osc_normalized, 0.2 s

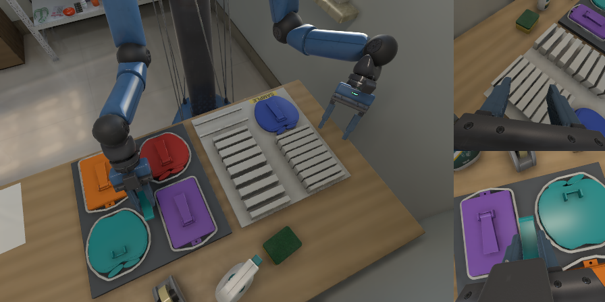R 642 -305 88, 55 3 -83, 9 -100 2, 28. L 614 258 168, 45 -52 -73, -77 -64 -2, 60. Base. Camera 901 -142 741, -47 14 -87, 29 96 0

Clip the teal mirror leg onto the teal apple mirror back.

[0.171, -0.278, -0.060, 0.021, 0.023, 0.038, 1.00, 0.000, 0.000, 0.000, 0.000, 0.000, 0.000, -0.27, 0.000, 0.000, 0.000]
